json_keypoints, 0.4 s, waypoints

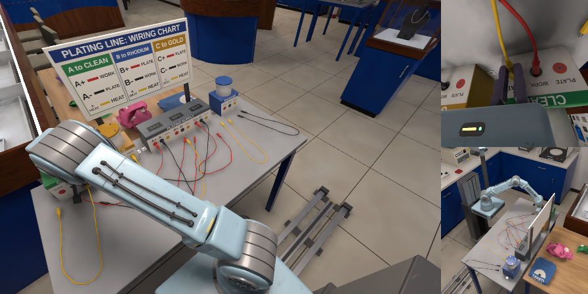R 668 259 60, 27 0 -96, 1 100 0, 10. Base. Camera 0 132 715, 52 -45 -72, -65 -76 0
{"arm": {"points": [635.5, 258.4, 176.1, 667.4, 243.4, 60.4, 667.7, 273.8, 60.5]}, "base": [0.0, 0.0, 0.000]}

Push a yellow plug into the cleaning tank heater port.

{"arm": {"points": [646.7, 258.6, 176.0, 679.2, 248.8, 60.5, 679.3, 268.8, 60.6]}, "base": [0.0, 0.1, 0.000]}
